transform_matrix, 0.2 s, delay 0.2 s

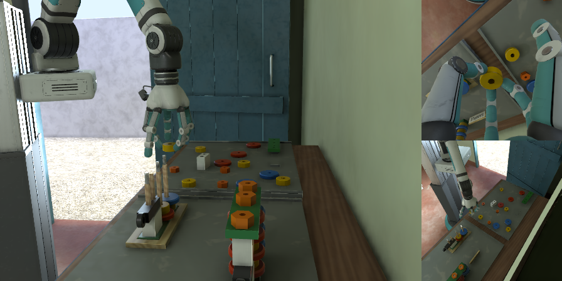R 348 -382 139, 0 0 -100, 92 -39 0, 33, tips 0 -25 145, 89 -29 145, 14 20 146, -15 20 146, -89 -29 145. Base. Camera 213 -1340 358, 24 95 -22, 97 -25 -3
matrix: 0.388 0.922 0.004 0.348 0.922 -0.388 0.001 -0.382 0.002 0.003 -1.000 0.139; gripper: 0.033; thumb: 0.000 -0.025 0.145; index: 0.089 -0.029 0.145; middle: 0.014 0.020 0.146; ring: -0.015 0.020 0.146; little: -0.089 -0.029 0.145
base: 0.000 0.000 0.000

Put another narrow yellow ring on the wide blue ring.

matrix: 0.388 0.922 0.000 0.326 0.922 -0.388 -0.003 -0.470 -0.003 0.001 -1.000 0.170; gripper: 0.018; thumb: 0.000 -0.019 0.143; middle: 0.011 0.015 0.143; ring: -0.011 0.014 0.144
